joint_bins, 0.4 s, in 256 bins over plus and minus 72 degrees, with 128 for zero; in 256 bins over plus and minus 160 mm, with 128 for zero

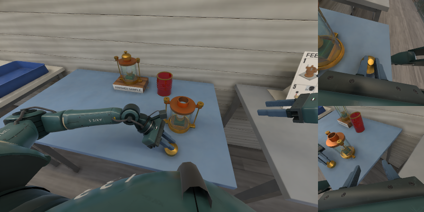R joints 24 71 -14 110 -81 62 -28, 485 -298 193, 49 58 -65, 76 -65 0, 63. L joints 53 48 -76 121 -95 46 -32, 344 19 51, -3 -74 -67, -100 3 1, 19. Torso joints 359. Base. Head 13 44. Camera 109 18 490, 70 16 -70, 22 -98 0

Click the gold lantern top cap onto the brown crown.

129 128 128 128 128 128 128 146 140 135 134 135 137 134 138 0 126 128 128 128 128 128
